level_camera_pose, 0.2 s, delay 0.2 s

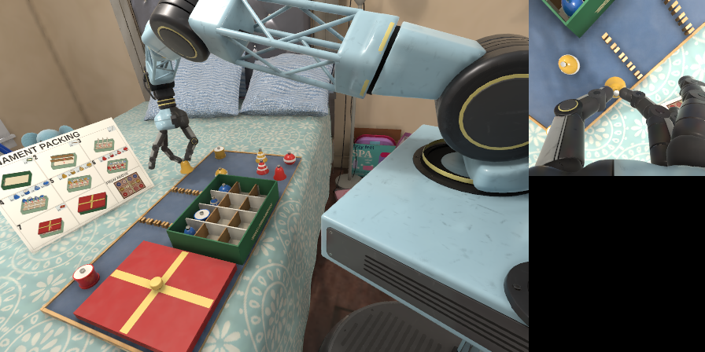R -353 444 883, 8 96 -25, -92 -3 -39, 9, tips 0 -18 176, 30 107 170, 0 14 178, -30 109 169. Base. Camera 570, -6 54 84, 99 12 0
R412611471508596475408497461009t500500500i500500500m500500500r500500500 B500500500

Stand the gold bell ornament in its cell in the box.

R418602455507596474408495460000t500503499i500502499m500497499
